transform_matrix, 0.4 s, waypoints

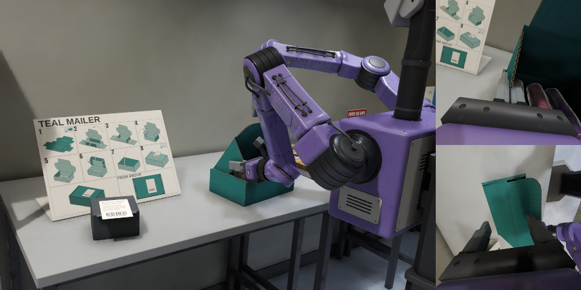R 554 -36 1070, 0 0 -100, -100 -4 0, 78. L 536 110 922, 98 6 -18, 7 -100 5, 6. Base. Camera -429 1008 1347, 73 -63 -26, -64 -77 5
right matrix: 0.038 -0.999 0.001 0.554 -0.999 -0.038 0.003 -0.036 -0.003 -0.001 -1.000 1.070; gripper: 0.078
left matrix: 0.172 0.071 0.982 0.536 0.063 -0.996 0.062 0.110 0.983 0.051 -0.176 0.922; gripper: 0.006
base: 0.000 0.000 0.000

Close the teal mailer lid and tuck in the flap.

right matrix: 0.045 -0.999 0.000 0.538 -0.999 -0.045 0.004 -0.039 -0.004 0.000 -1.000 1.036
left matrix: 0.173 0.076 0.982 0.536 0.064 -0.996 0.065 0.109 0.983 0.051 -0.177 0.922; gripper: 0.000
